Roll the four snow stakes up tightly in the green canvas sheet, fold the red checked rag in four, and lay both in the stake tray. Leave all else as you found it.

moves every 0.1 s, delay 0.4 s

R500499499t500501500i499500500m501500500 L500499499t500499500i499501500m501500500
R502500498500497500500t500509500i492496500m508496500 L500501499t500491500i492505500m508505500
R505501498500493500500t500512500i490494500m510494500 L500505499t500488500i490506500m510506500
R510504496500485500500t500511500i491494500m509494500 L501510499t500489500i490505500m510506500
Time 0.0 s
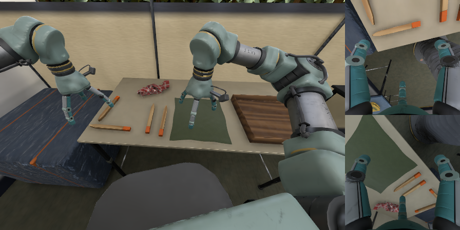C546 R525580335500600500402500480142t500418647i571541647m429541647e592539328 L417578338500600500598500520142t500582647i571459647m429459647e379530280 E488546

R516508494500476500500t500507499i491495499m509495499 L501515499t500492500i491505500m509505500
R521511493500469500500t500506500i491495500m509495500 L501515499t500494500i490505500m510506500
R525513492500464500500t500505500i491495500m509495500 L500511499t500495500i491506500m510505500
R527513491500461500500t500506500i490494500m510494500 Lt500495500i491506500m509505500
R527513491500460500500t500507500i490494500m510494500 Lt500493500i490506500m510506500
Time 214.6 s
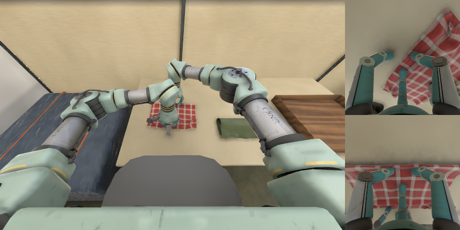C550 R504627377500600499584500445044t500470646i525515646m473516647e552554327 L497627337500600500413500550044t500530646i526485646m474485646e429573322 E500550

Lt500501500
Ri505500501
R501499499m500499500 L500499498m500499501
R501496499t500498500m499500500 L500496498
R501491499i504500501 L500491498t500503500i502499500m498498501
R502484499 L501484499t500504500
R504476499500503499500t500501500i501500500 L504477499500497500500t500502500
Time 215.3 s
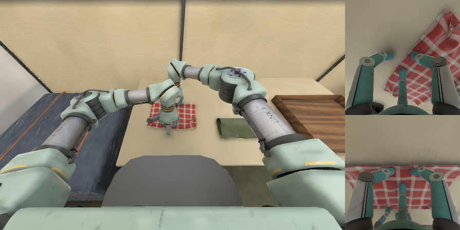C550 R504627377500600499584500445042t500471647i525515646m475514646e552554327 L497627337500600500413500550044t500530647i526485646m474485646e429573322 E500550

R508471500501507500500t500501500i498500500 L508471500501493500500
R513470502501511500500i497500499 L513471501501489500500t500499500m500500499
R517473504501514500500 L516474502501486500500
R517478504500514500500 L516479502500486500500
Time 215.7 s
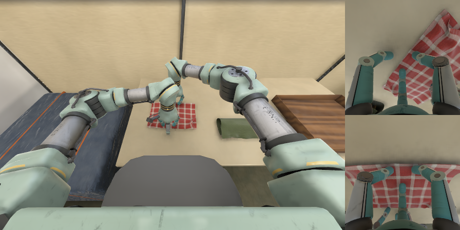C551 R505625377500600499584500445045t500469647i529515647m475514646e552553326 L497624336500600499413500550048t500533647i528485646m472484647e429572322 E500550

R515483503500513500500 L513484501500488500500
R510488502500509500500 L509489501500492500500
L505493500500495500500
hold
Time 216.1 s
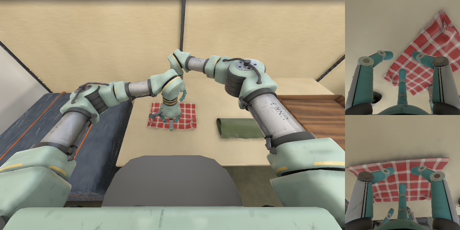C551 R508617378500600500578500437043t500470647i526515646m475515646e555548327 L500617337500600500408500540048t500532647i528484646m472484647e431567324 E500550

R501498499
hold
L500499499
hold
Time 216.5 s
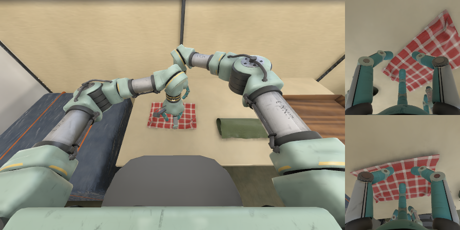C551 R511613379500600500571500430043t500470647i526515646m475515646e558545327 L503613337500600500405500532048t500532647i528484646m472484646e435565325 E500550

R503499498500502500500 L503499500500499500500
R506498498500505500500 L509499501500497500500
R514498499500511500500 L522498505500494500500
R525497499500519500500 L538497510500489500500
R534496499500526500500 L551497514500486500500e554491504
R539496499500530500500 L559497516501484500500
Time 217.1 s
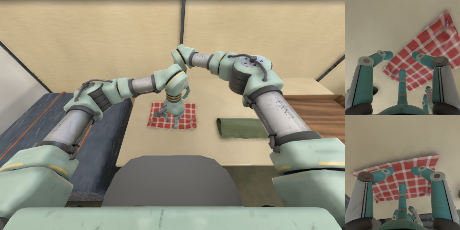C551 R511613379500600500571500429043t500470647i526515646m475515646e558545327 L503613337500600500405500531048t500532647i528484646m472484646e435565325 E500550

R541498499500530500500 L558501515501485500500
R540502500500528500500 L551505513501488500500
R534506499500523500500 L538508509501492500500e542499495
R526509499 L524508506e527499496
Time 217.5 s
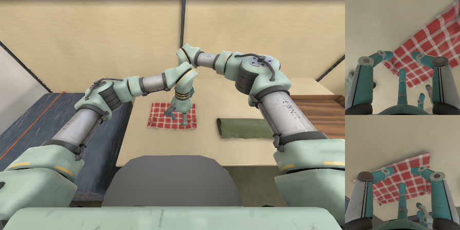C551 R518613380500600500556500417043t500470647i526515646m475515646e563545326 L514613341500600499402500521048t500532647i528484646m472484646e444565325 E500550

R516508499500509499500 L513505503e514499497
R508505499 L505502501500499499500e507499499
hold
hold
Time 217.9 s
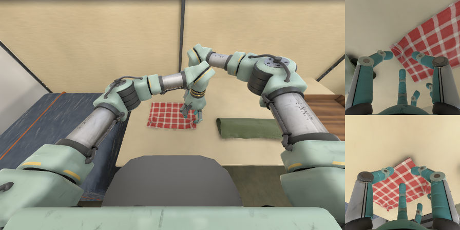C551 R530614380500600500530500404043t500470647i526515646m475515646e574545325 L529615345499600500400499508048t500532647i528484646m472484646e462562325 E500550

R500499498500500500500
hold
hold
hold
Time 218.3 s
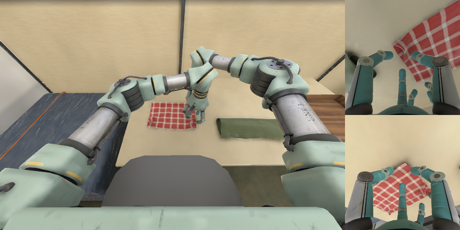C551 R532616380501600500526500403043t500470647i526515646m475515646e575546325 L531616345500600500400500508048t500532647i528484646m472484646e464562324 E500550

hold
R498498499 L497499499
hold
hold
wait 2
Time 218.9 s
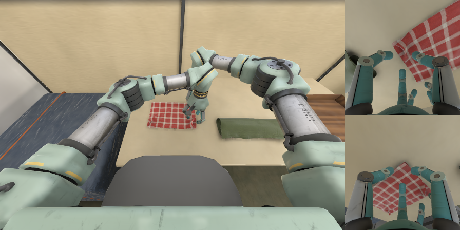C551 R533616380500600500526500403043t500470647i526515646m475515646e575546324 L531616345500600500400500508048t500532647i528484646m472484646e464562324 E500550

R499501498 L499501498
R499504498 L499504499
R499511498 L499510499
R499516498 L499515499
R499521498 L499520499
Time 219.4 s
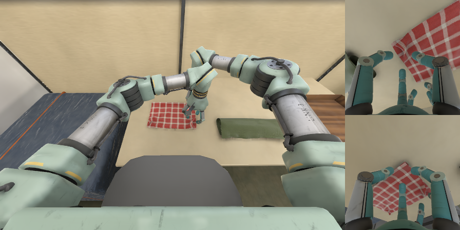C551 R532616380500600500526500403043t500470647i526515646m475515646e575546325 L530616346500600500400500508048t500532647i528484646m472484646e463562324 E500550

R499523498 L500522499
R499520498 L500519499
R499514499 L500515499
R499508498 L499508499
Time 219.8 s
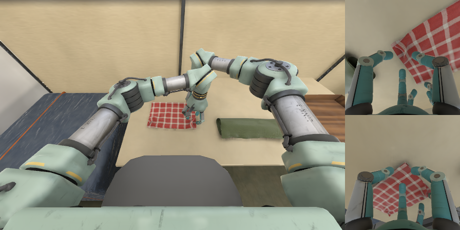C551 R532619380500600500526500403043t500470647i526515646m475515646e575549325 L530619346500600500400500508048t500532647i528484646m472484646e463565324 E500550

hold
hold
hold
hold
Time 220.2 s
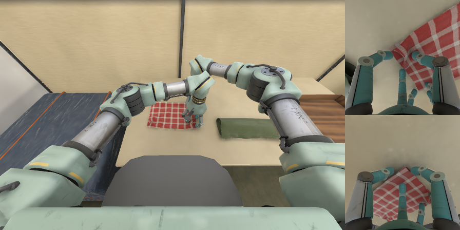C551 R532625380500600500526499403043t500470647i526515646m475515646e574552325 L531625345500600499400500508048t500532647i528484646m472484646e464568323 E500550

hold
R500499499 L499499499
R500500499 L499500499
R499502499 L499502499
R499503499 L499503499
Rt500505500i496498500m504498500 L499503499t500495500i496502500m504503500
L499503499
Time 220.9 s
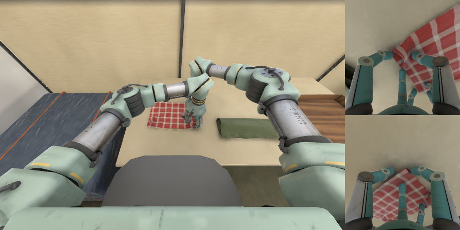C551 R532626380500600500526500403043t500470647i526515646m475515646e574553325 L530626346500600500400500508048t500532647i528484646m472484646e464569323 E500550

Rt500505500i496498500 L499503499t500495500
Rt500505500i496498500m504498500 Lt500495500i496502500m504502500
Rt500505500i496498500m504498500 Lt500495500m504502500
Rt500505500i496498500m504498500 L500502498t500495500i496502500m504502500
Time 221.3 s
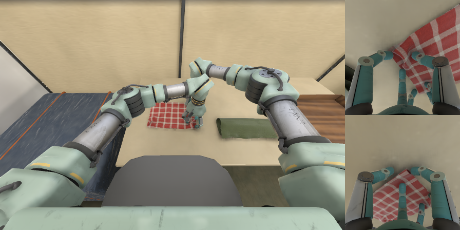C551 R532627380500600500526500403039t500473647i524514646m476514646e574554325 L530627346500600500400500508044t500530647i526485646m474485646e464569323 E500550

R500500499t500505500i496498500m503497500 L500501498t500496500i496502500m504502500
Rt500505500i496498500m503497500 Lt500496500m504502500
R500501499t500505500i496497500m503497500 Lt500496500i496502500m504502500
Rt500505500i496497500m503497500 L499502498t500496500m505502500
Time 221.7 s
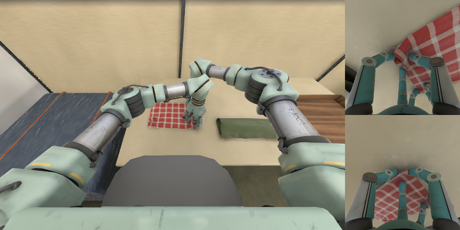C550 R532627380500600500526500403030t500478647i520512646m480513646e574554325 L530627346500600500400500508035t500524646i523487646m477487646e464569323 E500550

Rt500505500i496497500m504497500 L499502498t500496500i496502500m505502500
Rt500506500i495497500 Lt500496500i496502500m505502500
Rt500506500i495497500m504497500 Lt500496500i496502500m505502499
Rt500506500i495497500m499499500 Lt500495500i496503500m506503499
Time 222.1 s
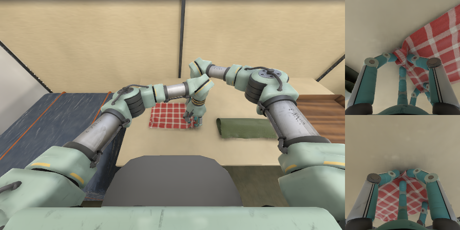C550 R532627380500600499526499403021t500484647i516509647m482511646e574554325 L531627346500600500400500508027t500520646i519489646m480489647e464569323 E500550

R501502500t500506500i495497500 Lt500495500i496503500m501500499
Rt500507499i494496499 Lt500495500i496503500
Ri496496499 Lt500497500i496503500
R500502499t500507497i493494496m506496498 L500501498t500501500i495503500
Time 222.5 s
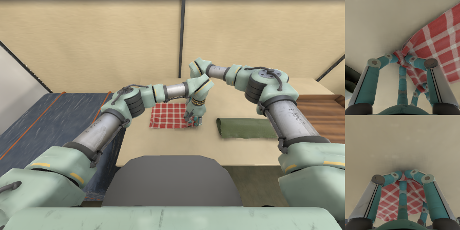C550 R532627380500600499526499403010t500491647i511507647m485510647e574554325 L531627346500600500400500508019t500515647i515491646m483491647e464569324 E500550

Rt500511494i487490492m512493495 Li495504500
Rt500514492i483488489m515491493 L499502499i497503499
Rm513491493 Lt500495498i495503496m505502498
R499501498 Lt500490496i491506493m510505495
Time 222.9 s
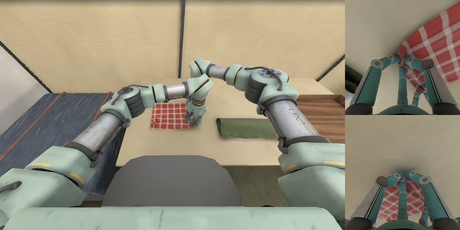C550 R532627380500600500526500403008t500495648i508507648m484510647e574554325 L530627346500600500400500508012t500510647i511493647m483491646e464569324 E500550

Lt500488494i487508491m513507493
Lm510506495
R499502498 Lt500490495
hold
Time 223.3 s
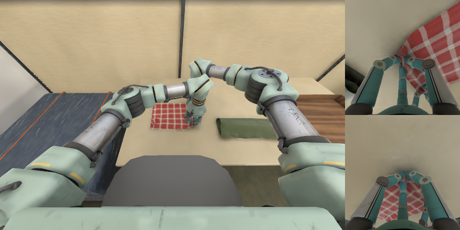C550 R532627380501600500526500403004t500496648i508507648m488509646e574554325 L531627346500600500400500508010t500512646i508495647m484491646e464569324 E500550

hold
hold
hold
L499502499
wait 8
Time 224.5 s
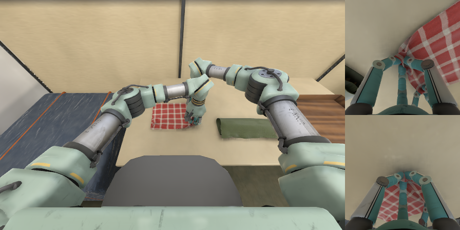C550 R532627380501600500526500403004t500496648i508507648m488509646e574554325 L530627346500600500400500508005t500509646i508494646m489493643e464569324 E500550

L500501498
hold
hold
L499502499
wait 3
L499501499
hold
hold
R499499499 L499498499
R499495499 L499494498
R499488499 L499487498
R499480499 L499479498
R500473498 L499473498
R500470498 L500471498
R500475498 L500475498
R500480499 L500481499
L499488499
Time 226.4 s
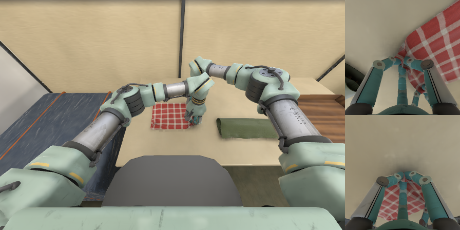C551 R532624380500600500526499403004t500496648i508507648m488509646e574551325 L530624345500600500400500508003t500509645i507494646m491494643e463566324 E500550

R499493499
hold
hold
hold
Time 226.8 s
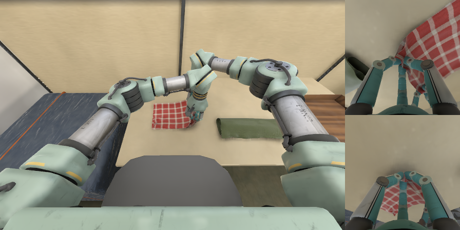C551 R532617380500600500526500403004t500496648i508507648m488509646e575547325 L531617346500600500400500508003t500509645i507494646m491494643e464562324 E500550

hold
R500495497500503500500 L496495498501503500500
R500491495499508501500 L492491496501507499500
R501482491498515502500 L485483494502515498500
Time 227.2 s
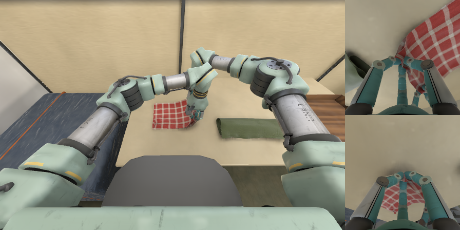C551 R532616380500600500526500403004t500496648i508507648m488509646e575547325 L530616346500600500400500508003t500509645i507494646m491494643e463562324 E500550

R501476487497522503500 L478477492503522497500
R502470483497528504500 L473471491504528496500
R503467481496531505500 L470469490504531495500
R504465478496532505500 L468467492504532495500
R504465476496533505500 L467467494504532495500
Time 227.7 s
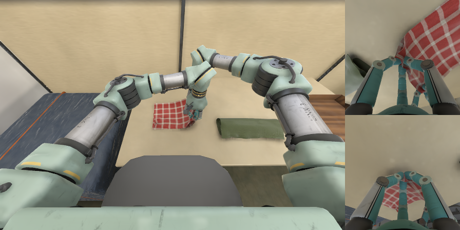C551 R532614379499600499518499402004t500496648i508508648m488509646e576546324 L528614345501600501401501516003t500509645i507494646m491494643e461561325 E500550

R505465474495533504500 L467466496504532495500
R505464473495533504500 L467466497504533496500
R504465471495533505500 L468466499504533496500
R502465469495533505500 L469467501504533496500
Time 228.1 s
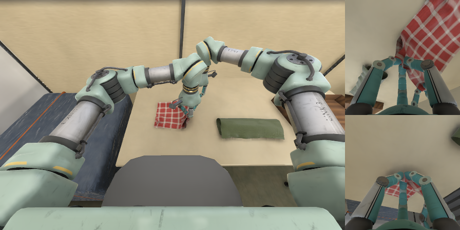C551 R534603372493600496483495402003t500496648i507507648m488509645e584541322 L519604343507600504413504549003t500509645i507494646m490494643e446554327 E500550

R500466468496532505500 L472467503504532495500
R499467468496531504500 L474468504504531495500
R497467468496531504500 L476468504504531495500
R495466468495532505500 L477468504504531496500
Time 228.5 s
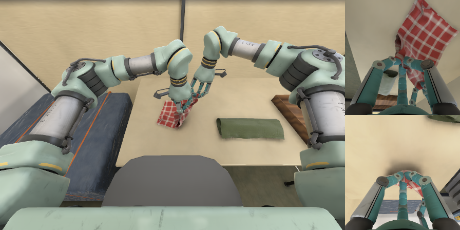C551 R535593365486599495452489413003t500496648i507507648m489509645e593537318 L510594342513599505434505575003t500509645i506494646m490494643e434547326 E500550

R493465467495533505500 L479467503505532495500
R491464468495532505500 L480466502505532496500
R488460468496529504500 L480461498504529496500
R484454468497524503500 L479454493503524497500
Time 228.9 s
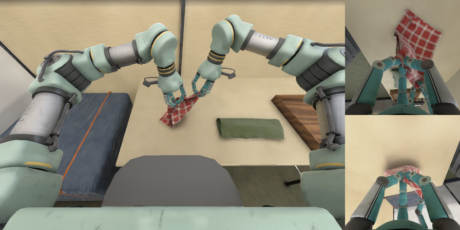C551 R534584356480598497427483433003t500496648i507507648m489508645e600535314 L503585344520598504461504592003t500509645i506494646m490494643e425541323 E500550

R479444468498517502500 L476444485502517497500
R475435469 L473435479e481466485
R472429469 L472430474
R472429471 L472429472
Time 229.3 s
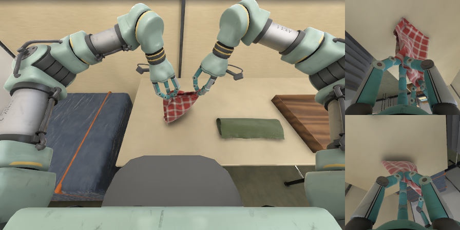C551 R531573347475597499412477459003t500496648i507507648m489508645e604533311 L497574344524597501491501600003t500509645i506494646m490495643e418535321 E500550

R476439475 L477440475
R482453481 L482453481
R489471487 L489471488
L495484494
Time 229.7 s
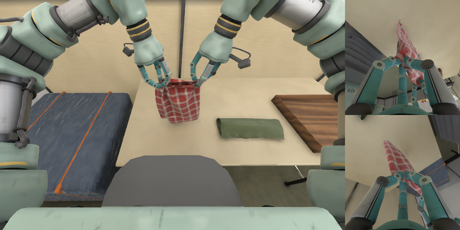C550 R524553338474597501409476467003t500496648i507507648m489508645e599521311 L489555338526596500500500600003t500509645i506494646m490495643e412524316 E500550

hold
hold
hold
hold
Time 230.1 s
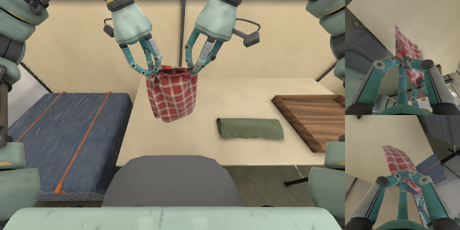C550 R519542334474597501409476467003t500496648i507507648m489508645e594514310 L485544334526596500499500600003t500509645i506494646m490495643e410517313 E500550

hold
R501499499 L500499498
L501499498
hold
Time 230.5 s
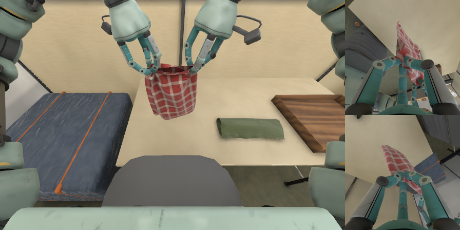C550 R519541333474597501409476467003t500496648i507507648m489508645e594513310 L485543333526597500500500600003t500509645i506494646m490495643e410516312 E500550

hold
hold
hold
hold
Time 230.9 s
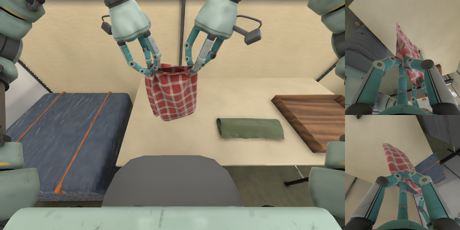C550 R519541333474597501409476467003t500496648i507507648m489508645e594513310 L485543333526597500499500600003t500509645i506494646m490495643e410516312 E500550

hold
B500499500
B500495500
B500489500
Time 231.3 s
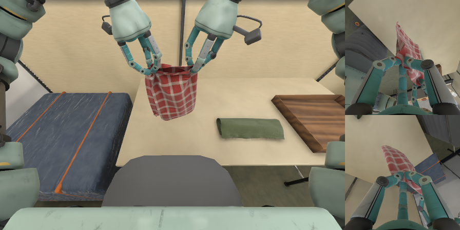C550 R519542333474597501409476467003t500496648i507507648m489508645e594513310 L485543333526597500500500600003t500509645i506494646m490495643e410516312 E500550

B500483500
B500477500
B500471500
B500466500
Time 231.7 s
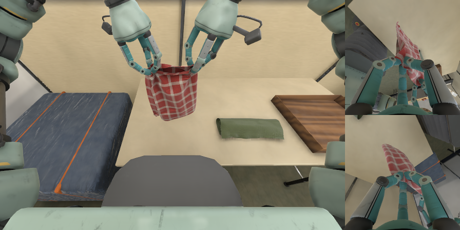C550 R519541333475597501409476467003t500496648i507507648m489508645e595513310 L485543333526596500500500600003t500509645i506494646m490495643e411516312 E500550

B500461500
B500456500
B499450500
B499446499
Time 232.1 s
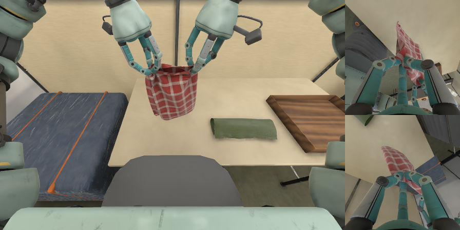C550 R520541333474597501409476467003t500496648i507507648m489508645e593513310 L485543333526596500500500600003t500509645i506494646m490495643e409516312 E500550

B499441499
B500438500
B500434500
B500432500
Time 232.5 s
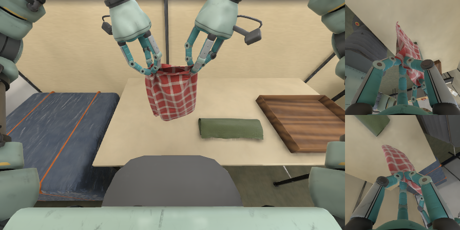C551 R519542333475597501409476467003t500496648i507507648m489508645e592513310 L485543333526596500500500600003t500509645i506494646m490495643e408516312 E500550

B499429499
B499426500
B500424500
B500423500
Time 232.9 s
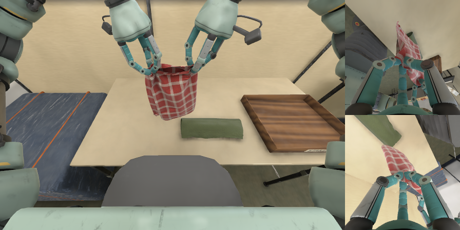C550 R519542334474597501409476467003t500496648i507507648m489508645e594513310 L485543333526596500500500600003t500509645i506494646m490495643e410516312 E500550

B500422499
B499422499
B500422500
L500499498 B499422500
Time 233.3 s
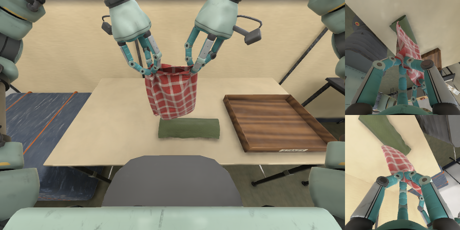C550 R519541333474597501409476467003t500496648i507507648m489508645e590513310 L485543333526597500500500600003t500509645i506494646m490495643e406516312 E500550

B500423500
B499425499
B500427499
B499428500
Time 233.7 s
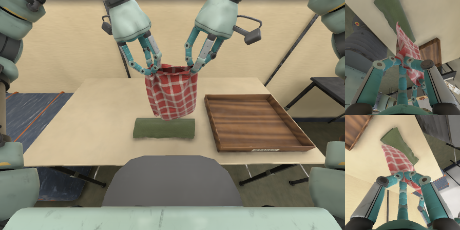C550 R519541333474597501409476467003t500496648i507507648m489508645e594513310 L485543333526597500500500600003t500509645i506494646m490495643e410516312 E500550

B500431500
B499435500
B500439499
B500442500
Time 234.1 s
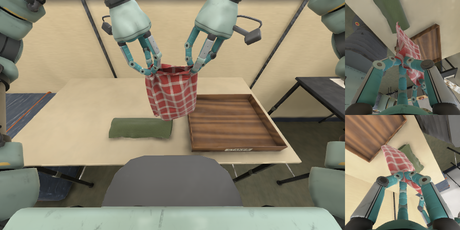C550 R519542334474597501409476467003t500496648i507507648m489508645e590513310 L485543333526597500500500600003t500509645i506494646m490495643e406516312 E500550

B500446500
B499451500
B499456500
R498498498500500500500 B500461500
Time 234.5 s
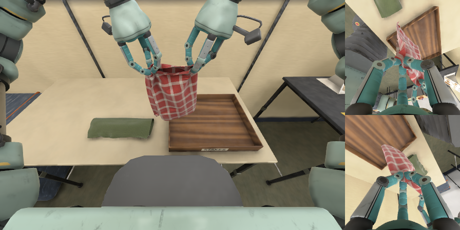C550 R519542334474597501409476467003t500496648i507507648m489508645e590513310 L485543333526597500499500600003t500509645i506494646m490495643e407516312 E500550

B500466500
R498499499 B500472500
B500478500
B500484500
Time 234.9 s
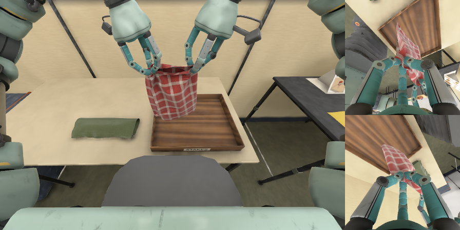C550 R519542333474597501409476467003t500496648i507507648m489508645e591513310 L485543333526597500500500600003t500509645i506494646m490495643e407516312 E500550

B500490500
hold
hold
hold
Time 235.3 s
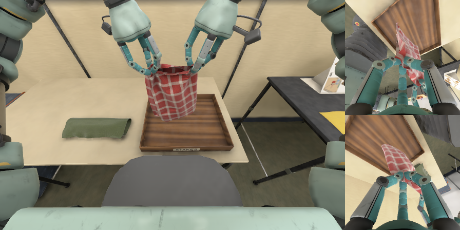C550 R519542333474597500409475467003t500496648i507507648m489508645e592513310 L485543333526597500499500600003t500509645i506494646m490495643e408516312 E500550

hold
hold
hold
hold
